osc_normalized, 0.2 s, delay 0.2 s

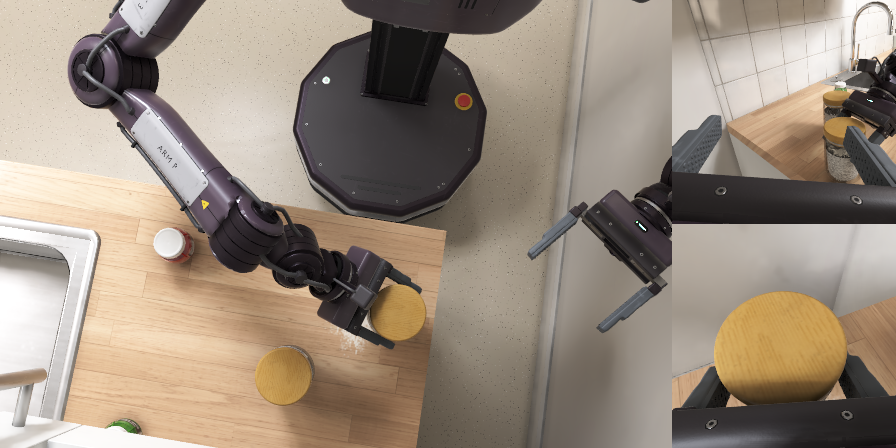R 526 36 990, 24 75 -62, 95 -31 0, 79. L 459 230 1150, 75 -66 -7, -65 -73 -21, 110. Camera 546 -48 1981, -14 -3 -99, -16 99 -1

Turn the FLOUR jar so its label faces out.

[-0.002, -0.002, 0.013, 0.000, 0.005, -0.230, -0.25, 0.000, 0.000, 0.000, 0.000, 0.000, 0.000, -1.00]
